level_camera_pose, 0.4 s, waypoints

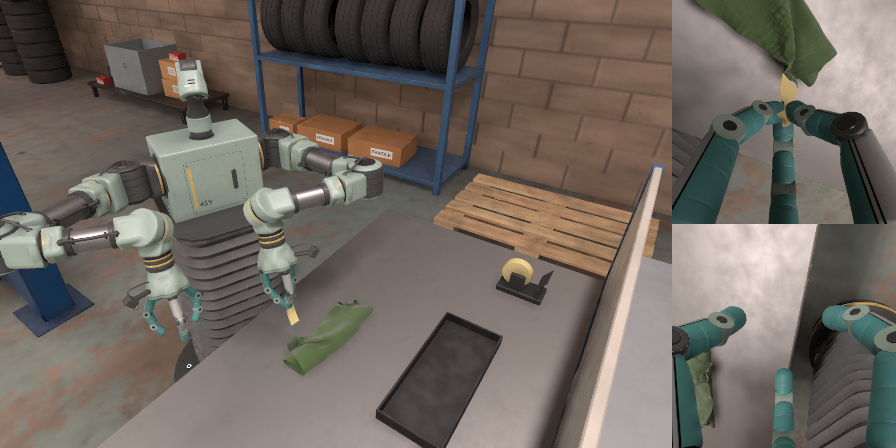R -362 715 695, 14 96 -23, -50 27 82, 70, tips 0 -43 147, 38 22 147, -37 21 147. L -131 722 782, 16 95 -26, 49 -31 -81, 0, tips 0 10 147, 6 -2 147, -4 -3 148. Base. Camera 854, -1 54 84, 100 1 0
R410679424514596477450527582070t500500500i500500500m500500500 L467680445516595474549469419000t500500500i500500500m500500500 B500500500

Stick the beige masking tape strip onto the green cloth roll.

L467680445516595474549469419009t500485491i481510487m519512486 B535461611
